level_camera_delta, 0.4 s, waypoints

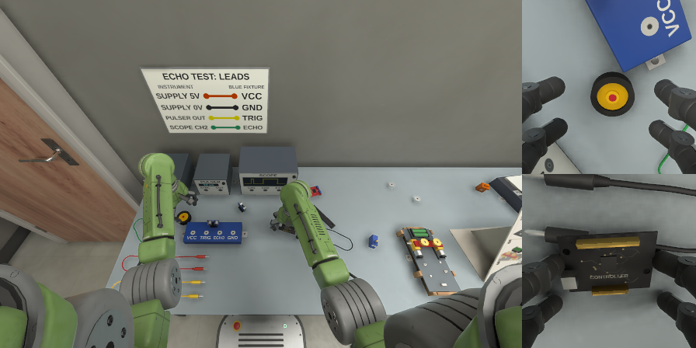R 106 779 335, 0 100 0, 94 0 -34, 65, tips 18 -40 146, 18 41 147, -18 48 147, -18 -47 147. L -297 696 375, 0 100 0, -50 0 -87, 67, tips 19 42 146, 18 -41 147, -18 -42 147, -18 42 147. Base. Head 0 52. Camera 1594, 0 79 62, 100 0 0

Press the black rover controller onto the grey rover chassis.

R500486500500500500490t500502500i500495500m500500500r500500500 L500500500500500500501t500500500i500500500m500500500r500500500
